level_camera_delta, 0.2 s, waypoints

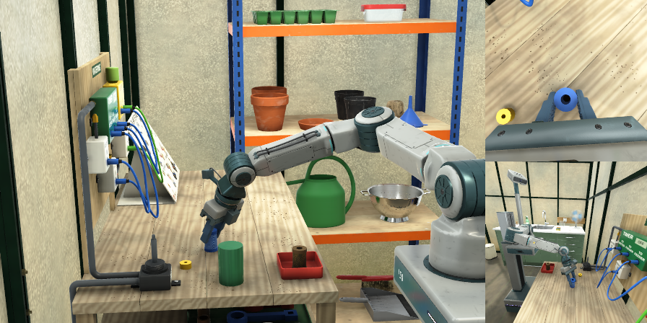R -96 608 1652, -36 88 30, 62 -1 79, 34. Base. Camera 650, 0 24 97, 100 2 0

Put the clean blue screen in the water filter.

R486424474500490500492 B500500500
